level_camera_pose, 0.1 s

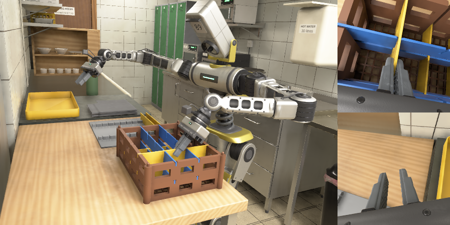R -437 270 1390, -50 64 -58, -76 0 65, 20. L 47 389 865, -56 79 -24, -40 0 92, 3. Base. Camera 497, 2 28 96, 100 -6 0
R391567597450564442424500565020 L512597466444579476460500592003 B500500500

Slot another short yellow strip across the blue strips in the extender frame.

L512597466444579476460500592020
